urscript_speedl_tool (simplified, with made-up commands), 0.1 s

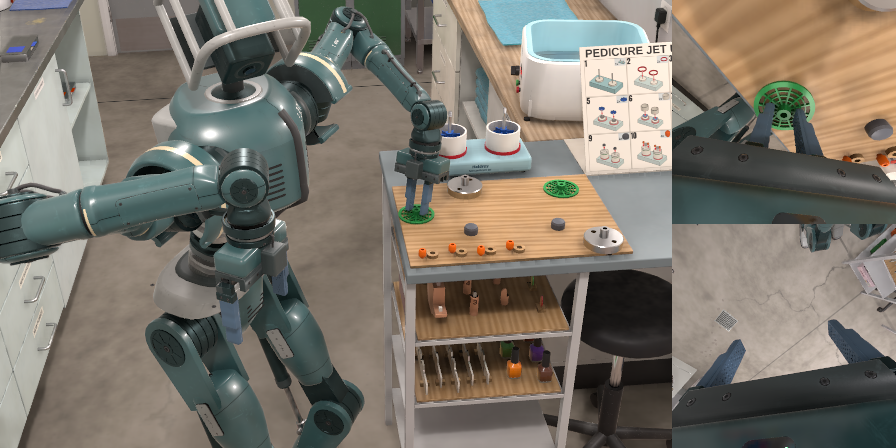R -137 749 979, 0 100 0, 46 0 89, 110. L 140 1012 1677, -12 98 -17, 80 0 -59, 26. Base. Camera 1040, -2 53 85, 100 4 0

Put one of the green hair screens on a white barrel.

right: speedl(in_tool([0.000, 0.000, 0.000, 0.00, 0.00, 0.00]), a=5)
right: rq_move(0)
left: speedl(in_tool([0.000, 0.000, 0.000, 0.00, 0.00, 0.00]), a=5)
left: rq_move(227)
set_base([0.000, 0.000, 0.00])
